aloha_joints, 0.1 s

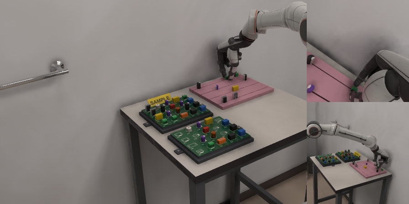R joints 18 43 63 10 44 -44, 849 -187 37, 5 1 -100, 100 3 5, 4, tips 22 48 176, 23 85 179, 9 62 105, -14 57 94, -30 55 84. Torso joints 348. Base. Camera -331 739 654, 81 -39 -44, -47 -88 -8
[0.322, 0.757, 1.095, 0.175, 0.765, -0.768, 0.03, 0.022, 0.048, 0.176, 0.023, 0.085, 0.179, 0.009, 0.062, 0.105, -0.014, 0.057, 0.094, -0.030, 0.055, 0.084, 0.348, 0.000, 0.000, 0.000]

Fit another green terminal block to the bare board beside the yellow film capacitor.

[0.322, 0.756, 1.096, 0.175, 0.764, -0.768, 0.00, 0.022, 0.053, 0.176, 0.023, 0.079, 0.179, 0.009, 0.062, 0.105, -0.014, 0.057, 0.094, -0.030, 0.055, 0.084, 0.348, 0.000, 0.000, 0.000]
